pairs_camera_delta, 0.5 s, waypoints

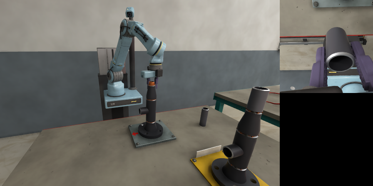R 81 -37 682, 1 95 31, -89 15 -44, 33. Base. Camera 406, 0 -95 -32

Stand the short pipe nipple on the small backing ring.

position x=-8 y=-78 z=-84 grip=-32 | base forward=+0 left=+0 turn_left=+0.0
